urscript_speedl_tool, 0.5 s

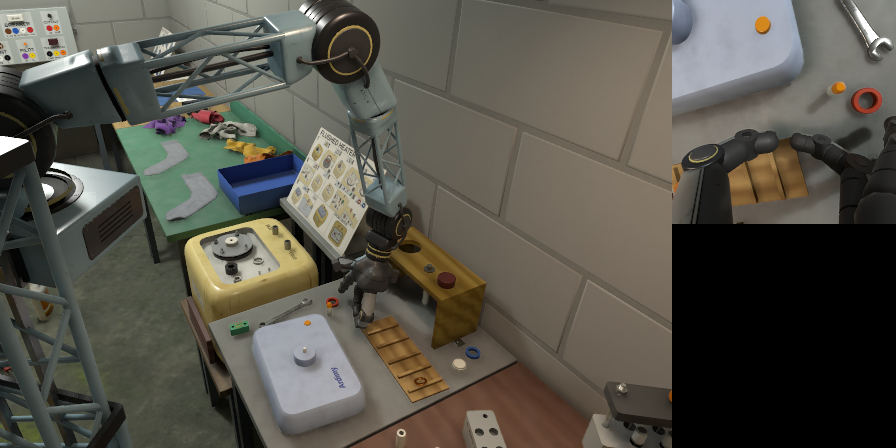R 57 843 929, -25 95 -20, -9 18 98, 13, tips 0 -19 158, 30 125 157, 0 17 160, -30 126 156. Camera 878, 0 52 85, 100 0 0

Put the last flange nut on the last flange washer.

speedl(in_tool([0.045, -0.044, 0.020, 0.00, 0.00, 0.00]), a=5)
rq_move(234)
set_thumb([0.000, 0.000, 0.000])
set_index([0.000, 0.000, 0.000])
set_middle([0.000, 0.000, 0.000])
set_ring([0.000, -0.003, 0.003])
